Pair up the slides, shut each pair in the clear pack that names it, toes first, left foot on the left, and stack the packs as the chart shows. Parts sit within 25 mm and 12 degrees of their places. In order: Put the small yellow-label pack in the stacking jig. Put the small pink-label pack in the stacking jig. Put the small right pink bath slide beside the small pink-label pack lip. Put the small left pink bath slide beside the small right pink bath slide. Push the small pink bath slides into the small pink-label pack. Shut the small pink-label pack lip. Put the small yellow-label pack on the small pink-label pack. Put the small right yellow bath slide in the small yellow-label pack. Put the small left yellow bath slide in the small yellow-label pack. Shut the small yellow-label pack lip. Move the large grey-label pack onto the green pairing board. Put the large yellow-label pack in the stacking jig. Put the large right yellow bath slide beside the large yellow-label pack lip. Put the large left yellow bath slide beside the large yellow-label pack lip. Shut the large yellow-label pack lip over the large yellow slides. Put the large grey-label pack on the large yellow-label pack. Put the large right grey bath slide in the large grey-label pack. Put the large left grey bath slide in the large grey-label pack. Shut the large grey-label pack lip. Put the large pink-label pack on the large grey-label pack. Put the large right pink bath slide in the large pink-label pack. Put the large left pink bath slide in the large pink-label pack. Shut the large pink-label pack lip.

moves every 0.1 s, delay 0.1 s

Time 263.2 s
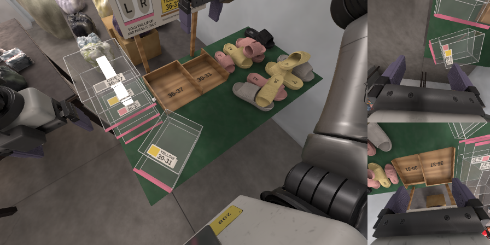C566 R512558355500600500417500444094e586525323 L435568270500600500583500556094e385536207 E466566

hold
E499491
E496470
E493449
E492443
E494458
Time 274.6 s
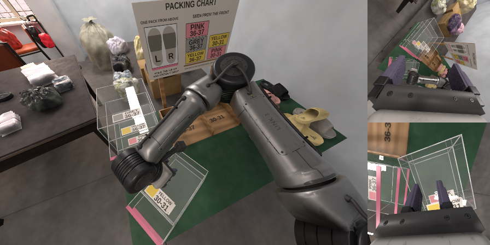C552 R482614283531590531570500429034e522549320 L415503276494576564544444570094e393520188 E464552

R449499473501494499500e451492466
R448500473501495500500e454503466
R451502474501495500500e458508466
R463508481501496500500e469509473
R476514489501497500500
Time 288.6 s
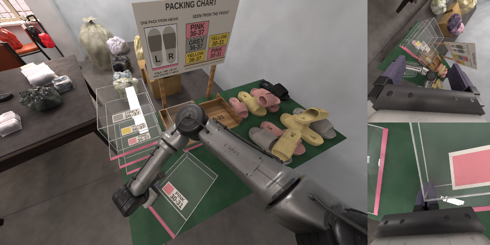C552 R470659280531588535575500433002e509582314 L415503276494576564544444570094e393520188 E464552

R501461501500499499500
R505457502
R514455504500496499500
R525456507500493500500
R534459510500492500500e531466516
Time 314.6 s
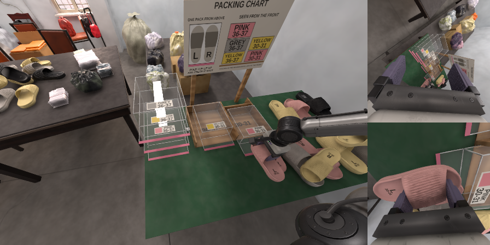C552 R596641315500600500480500598068e644540280 L415503276494576564545444570094e393520188 E464552

R499518508
R499524511500499500500
R498525512
R497521513
R497516514501500500500
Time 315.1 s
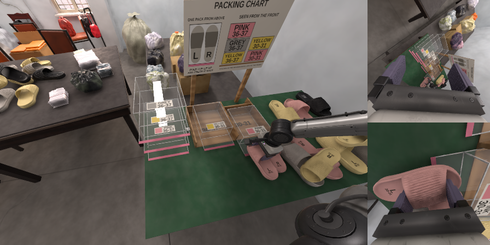C552 R595653320500600499479501598068e643551287 L415503276494576564544444570094e394520188 E464552

R498511513501500500510
R499506508
hold
hold
hold
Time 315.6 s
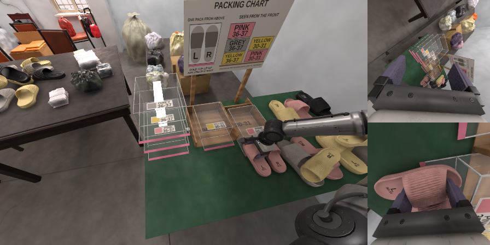C552 R594657324500600500479500598078e643555290 L415503276494576564544444570094e393520188 E464552

hold
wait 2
R500495499
R500489499
R500480498
R500472498e505483486
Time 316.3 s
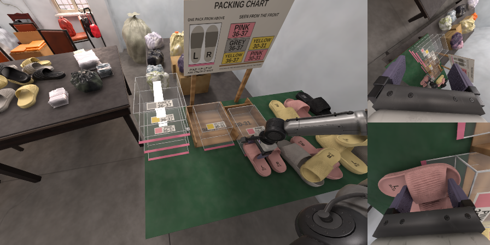C552 R594653324500600500479500598078e643553289 L415503276494576564544444570094e394520188 E464552

R500468497
R501470497
R500478497
R500486498
hold
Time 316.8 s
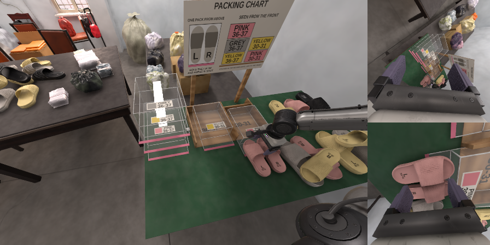C552 R594639322500600500479500598078e645544281 L415503276494576564544444570094e393520188 E464552

R500499500
hold
R500500500
B500501499
B504508489
B510521472
B515535456
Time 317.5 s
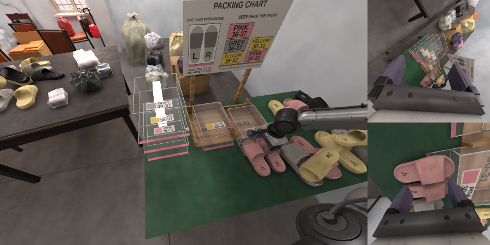C552 R595638322500600500479500598078e644543278 L415504276495576565544444570094e391520190 E464552

B518543446
B517544446
B512537455
R503499502500500500500 B506523471
R503499501 B502508488
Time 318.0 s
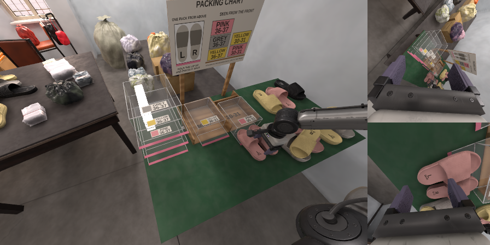C552 R594638322500600500479500598078e645543279 L415503276494576564545444570094e393520189 E464552

hold
hold
hold
hold
hold
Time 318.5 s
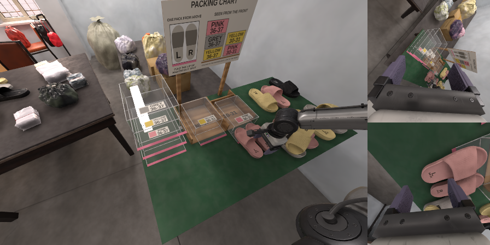C552 R594638322500600500479500598078e645543281 L415503276494576564544444570094e393520188 E464552

hold
hold
hold
R507501505501498499500
R515502511502494498500
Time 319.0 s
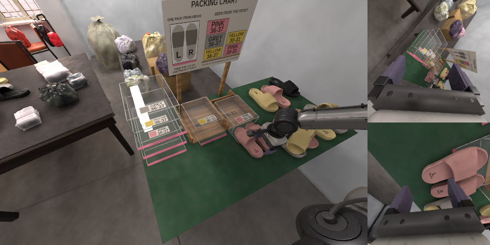C552 R594638323500600500478500598078e645543281 L415503276494576564545444570094e393520188 E464552

R525503517503488497500
R532505519504481496500
R530506512503474496500
R524507503502470497500
R518507497501468497500
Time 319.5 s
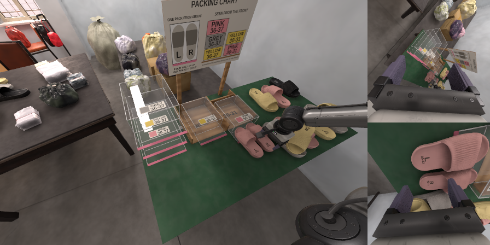C552 R608641330505600506447497585078e645540279 L415503276494576564544444570094e393520188 E464552

R515507494500467497500
R513507491499466498500
R511506489499466498500
R509506488499467498500
R508506487499467498500
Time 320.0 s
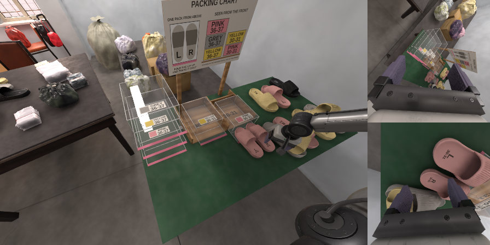C552 R616644325504600509407500536078e644536277 L415503276494576564544444570094e393520188 E464552

R506505485499467499500e500495495
R503505483499467499500e500495495
R499505480499467500500e499494496
R495507479498469501500
R494517485498478502500
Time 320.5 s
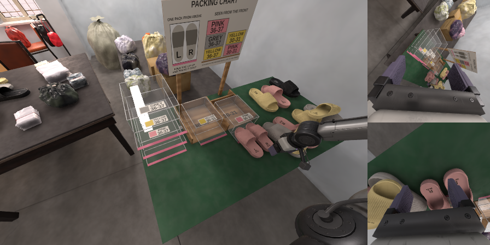C552 R618647316500600508403502475078e643533275 L415503276494576564544444570094e393520188 E464552

R496529492499488501500
R497534499
R496531504500499500500
R493518514501500501500
R490505524503500501500
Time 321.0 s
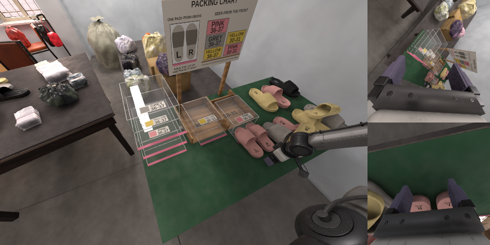C552 R615662314497600507409500459078e644546283 L415503276494576564544444570094e393520188 E464552

R489499528504500501500
R488499528505500502500
R488499527505500502500
R487499527504500502500
R487499528504500502500
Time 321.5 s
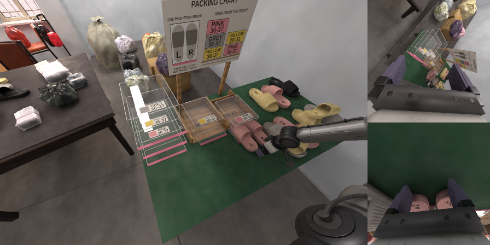C552 R609663328494599514409500459078e644550286 L415503276494576564544444570094e393520188 E464552

R488499528505500502500
R488499527505500502500
R488499527504500502500
R488499528504500502500
R487499528505500502500
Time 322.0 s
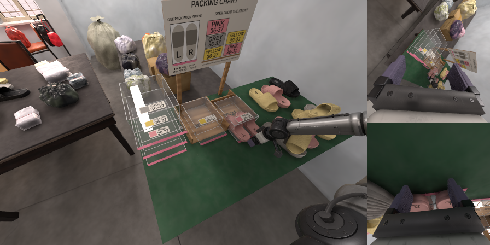C552 R602662344490597522409500459078e643559291 L415503276494576564544444570094e393520188 E464552

R487499527505500502500
R488499527504500502500
R488499528504500502500
R489500526504501501500
R493499516503501501500
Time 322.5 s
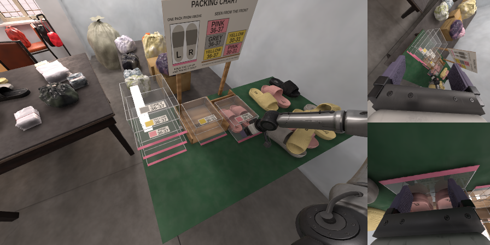C552 R595662359486595530409500459078e640568296 L415503276494576564544444570094e393520188 E464552

R499499502500500500500
R509499481492499496500
R517499463485500493500
R519499458483500492500
R518499461483500493500
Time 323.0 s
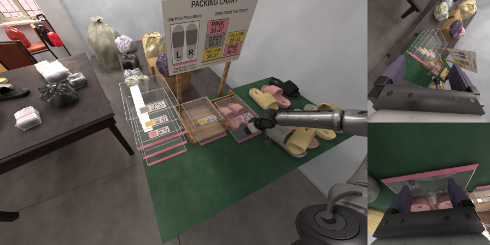C552 R599661352493598517409500459078e641563294 L415503276494576564544444570094e393520188 E464552

R513498471487500494500e503494495
R508498481491500496500e503497495
R503499491
hold
hold
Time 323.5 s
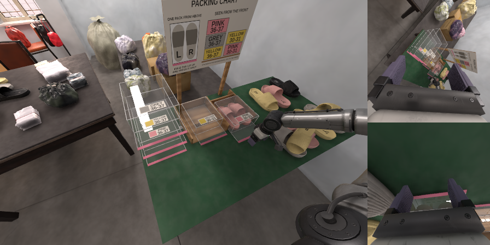C552 R604660341500600500409500459078e643560292 L415503276494576564544444570094e394520188 E464552

R500501500
hold
hold
hold
R501501500
hold
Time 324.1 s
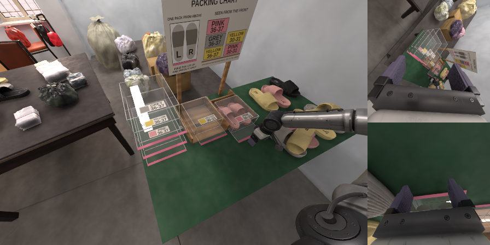C552 R604660341500600500409500459078e642561292 L415503276494576564545444570094e394520188 E464552

hold
hold
R498509501
R497517502
R497514504
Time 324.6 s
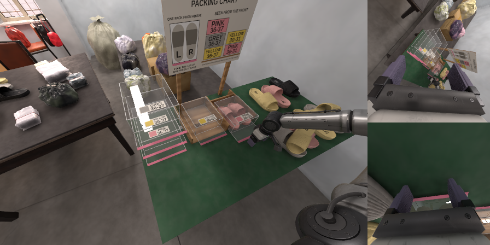C552 R603663341500600500409500459078e642562292 L415503276494576564544444570094e393520188 E464552

R497504507
R497500509
R496499509
R496495506
R498490504
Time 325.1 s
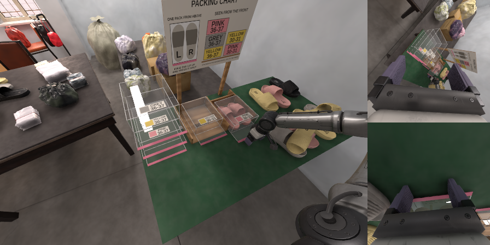C552 R601664345500600500409500459078e641566295 L415503276494576564544444570094e394520188 E464552

R499487505
R498485506
R496484508
R495482510
R494482513
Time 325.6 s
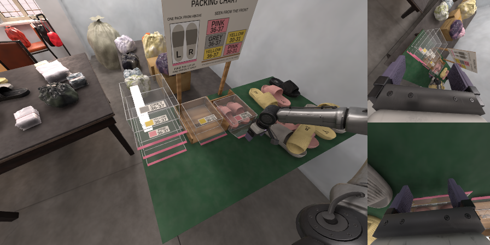C552 R600656348500600500409500459078e641564294 L415503276494576564544444570094e394520188 E464552

R493482516
R492484518
R491487519
R491491520
R491495519
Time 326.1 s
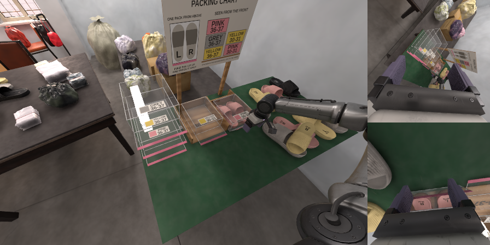C552 R596648357500600500409500459078e640567296 L415503276494576564544444570094e394520188 E464552

R492497517
R493499516
R494500515
R494500514
R496500509
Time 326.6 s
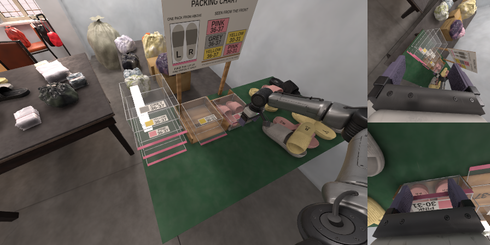C552 R592647367500600500409500459078e635576302 L415503276494576564544444570094e394520188 E464552

hold
hold
hold
R502498495
R505494489
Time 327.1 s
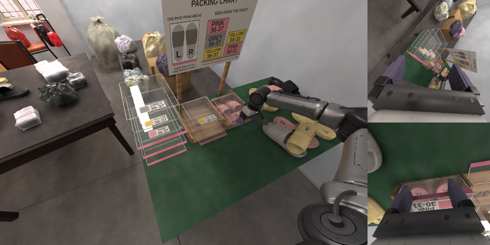C552 R592647367500600500409500459078e635576302 L415503276494576564545444570094e394520188 E464552

R510489479
R511486472500501499471
R499490473500500499500
R482497478501498499460
R462505485503497499460
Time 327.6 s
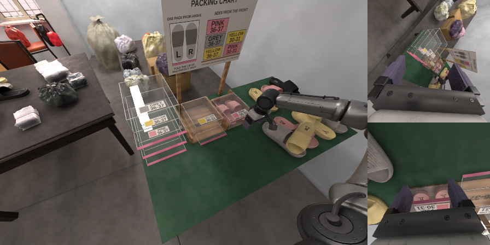C552 R593642355501600501409501459077e640566296 L415503276494576564544444570094e393520188 E464552

R449509490505497500461
R442508492507498501500
R442504492508498501500
R442499492510499502500e480526519
R441494492512500504500e477524519
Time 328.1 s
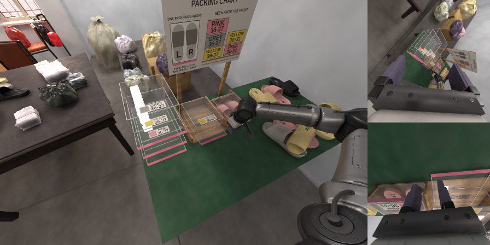C552 R561645349500599515411507456034e632580305 L415503276494576564544444570094e394520188 E464552

R441489492513500507500e477523517
R443486491513501508500e475525516
R445481490513502510500
R447479490513502511500
R457487492511501509500
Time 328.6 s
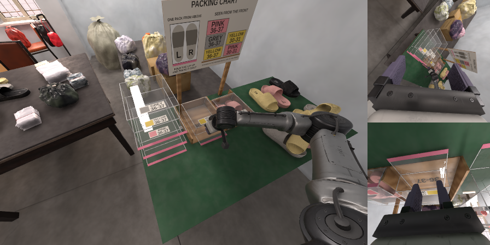C552 R530636344486591539409503460034e618594314 L415503276494576564544444570094e393520188 E464552

R470498495507500507500
R484507499503500504500
R495511502
R499508502
R500503501
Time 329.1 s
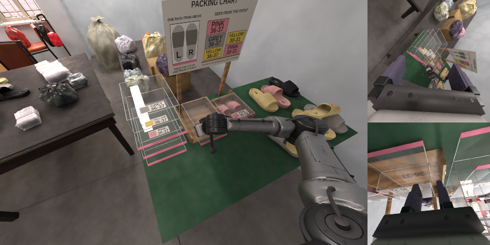C552 R522638343480587545408500460034e612599315 L415503276494576564544444570094e393520188 E464552

hold
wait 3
R500499500
hold
hold
hold
